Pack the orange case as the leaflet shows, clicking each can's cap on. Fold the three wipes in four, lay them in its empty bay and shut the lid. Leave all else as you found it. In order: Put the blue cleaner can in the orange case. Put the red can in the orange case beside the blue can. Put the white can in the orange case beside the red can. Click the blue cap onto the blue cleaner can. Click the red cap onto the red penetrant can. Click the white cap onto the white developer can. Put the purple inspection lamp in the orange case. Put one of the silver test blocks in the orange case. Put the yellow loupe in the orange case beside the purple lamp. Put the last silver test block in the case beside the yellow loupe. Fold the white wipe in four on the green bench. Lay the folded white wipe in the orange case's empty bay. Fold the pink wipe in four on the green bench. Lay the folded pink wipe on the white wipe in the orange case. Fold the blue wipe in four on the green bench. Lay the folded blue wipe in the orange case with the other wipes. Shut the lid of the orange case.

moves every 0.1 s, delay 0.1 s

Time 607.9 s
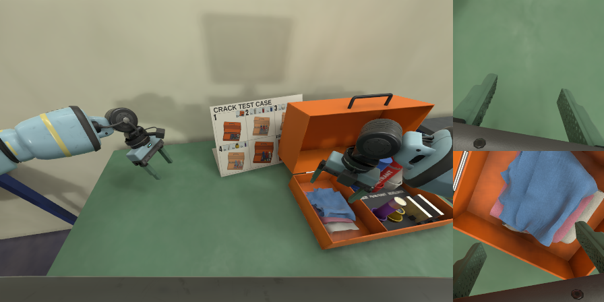C544 R587612314500600500572500431102e637556258 L444612339536593490474500404070e380549282 E500544

R496503502500518500500
R495503502500518500500
R495503501500518501500
R495503501500518501500
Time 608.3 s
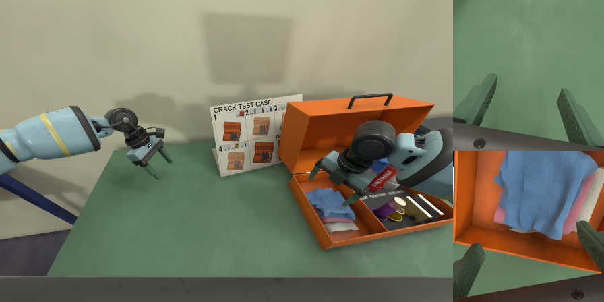C544 R585613315501600500551499414105e636557259 L444612339536593490474500404070e380549282 E500544

R495503501500518500500
R496504502500518500500e498500504
R496503502500517500500e498499504
R496502501500514500500e498499504
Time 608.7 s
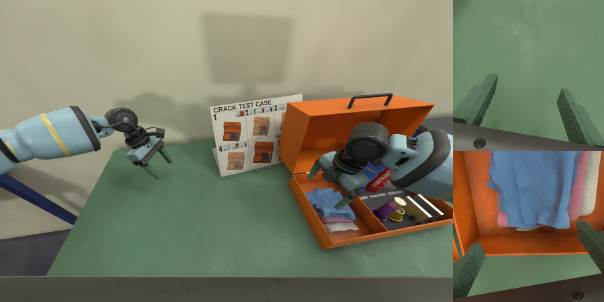C544 R583615315500600500526500403105e635558261 L444612339536593490474500404070e380549282 E500544

R497502500500510500500e499501502
R499501500500505501500
hold
hold
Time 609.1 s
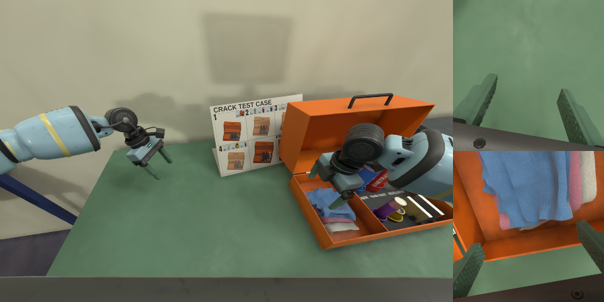C544 R582615315500600500514500401105e635558261 L444612339536593490474500404070e379549282 E500544

hold
R500502501500496500496
R500504501500492499486
R500505500500488499500
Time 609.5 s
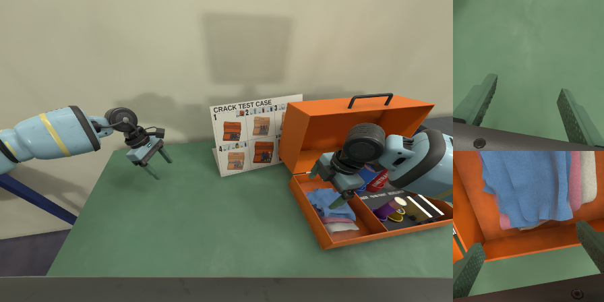C544 R582615316500600500516500401101e635558261 L444612339536593490474500404070e379549282 E500544

R500506500500484500490
R500507500500483500500
R501507501500483500490
R500507501500483500500
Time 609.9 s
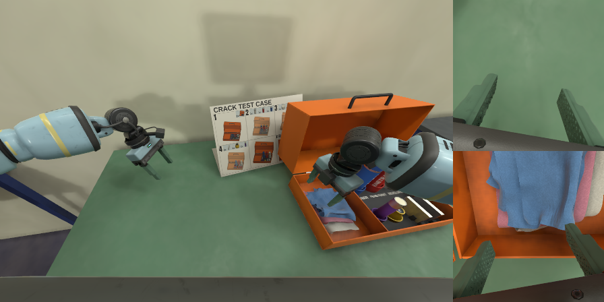C544 R582618316500600500540499408074e635559262 L444612339536593490474500404070e379549282 E500544

R500507501500482500490
R500507500500482500500
R501507500501483499490
R501508500501483499500
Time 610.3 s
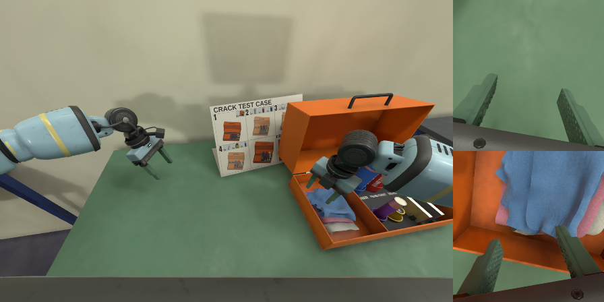C544 R582621316500600499560500420061e635560262 L444612339536593490474500404070e379549282 E500544

R500507500500484500495
R500505501500487500500
R500504501500490500500
hold
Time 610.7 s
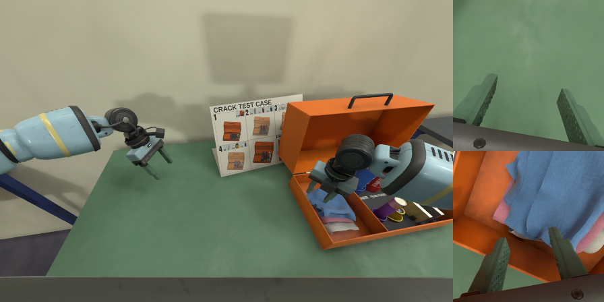C544 R583624316500600500578500438046e635561262 L444612339536593490474500404070e379549282 E500544

R500501500500498500500
hold
hold
R500507499500501500500e500499500
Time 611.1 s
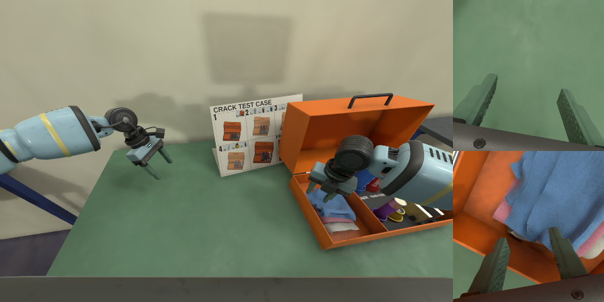C544 R583624316500600500580500441046e634561262 L444612339536593490474500404070e379549282 E500544

R500515498500501500496e500501499
R500518498
R500517498
R500510498
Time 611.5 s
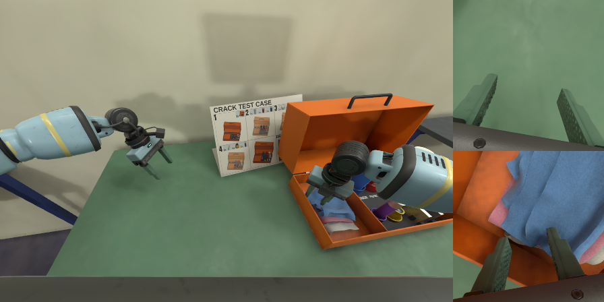C544 R583631316501600500580499440042e634563262 L444612339536593490474500404070e380549282 E500544

R500503499500500501500
hold
hold
hold
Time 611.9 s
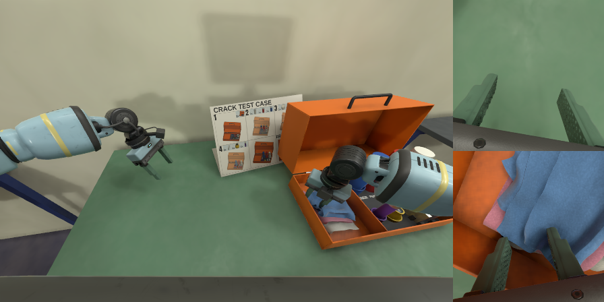C544 R583632315500600500580500440042e634563261 L444612339536593490474500404070e380549282 E500544

hold
R500500500500500500492
R500500500500500500484
hold
R500501500500500499492
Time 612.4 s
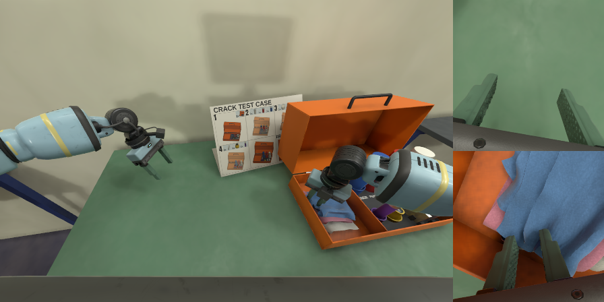C544 R583632315500600500580500440026e634563261 L444612339536593490474500404070e380549282 E500544

hold
R500500500500500500500
hold
R500500500500500500492
